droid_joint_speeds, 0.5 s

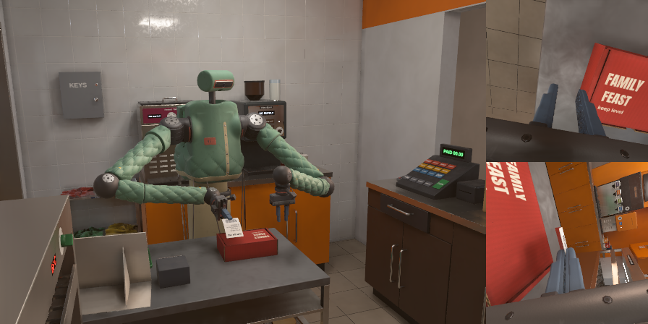R joints 63 45 -104 134 -22 -82 11, 629 -75 160, 94 17 -28, 29 -1 96, 0. L joints 41 36 -46 115 57 -111 54, 681 166 146, 0 0 -100, -4 -100 0, 26. Torso joints 849. Base. Camera 2336 -550 775, -93 30 -19, 31 95 -2

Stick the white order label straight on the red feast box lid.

[-0.07, -0.19, -0.01, -0.06, -0.06, -0.15, -0.01, 1.00, 0.00, 0.00, 0.00, 0.00, 0.00, 0.00, 0.00, 0.76, 0.001, 0.000, 0.000, 0.000]
